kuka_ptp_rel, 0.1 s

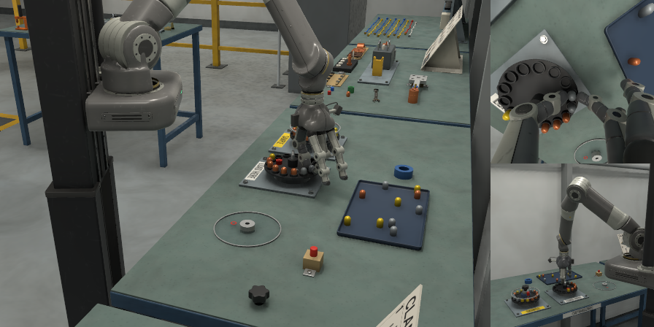R joints -44 47 -46 121 47 40 7, 517 29 65, 3 -4 -100, 51 -86 5, 16, tips 0 -20 175, 30 95 176, 0 19 178, -30 97 176. Torso joints 872. Base. Camera 316 -1314 666, 1 91 -41, 100 -2 0

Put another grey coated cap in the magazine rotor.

PTP_REL {A1 -0.46, A2 -0.86, A3 -1.01, A4 -0.15, A5 -1.78, A6 1.06, A7 0.44}
GRIP(31.8)
SET_thumb({thumb_x 0.0, thumb_y -2.7, thumb_z -0.1})
SET_index({index_x 0.0, index_y 10.1, index_z -6.1})
SET_middle({middle_x 0.0, middle_y 2.3, middle_z 0.0})
SET_ring({ring_x 0.0, ring_y 8.7, ring_z -5.1})
